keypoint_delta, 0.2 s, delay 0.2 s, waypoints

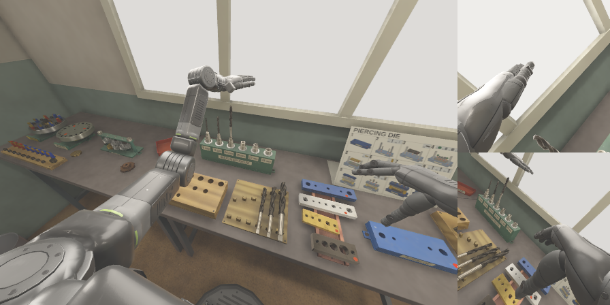R 336 311 206, -18 93 33, -13 -36 92, 96, tips 15 -12 123, 21 106 124, 4 106 125, -13 107 122, -28 104 102. L 51 262 664, 34 87 36, -60 50 -63, 30, tips 56 -104 75, 27 -143 97, 4 -154 102, -18 -145 97, -40 -123 85. Base. Head 21 41. Camera 624, 0 66 76, 100 0 0

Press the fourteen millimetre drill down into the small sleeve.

R499500499501500501501499501 L501542500t500500500i500500500m500501500r500500500l500500500 B500500500 E500500
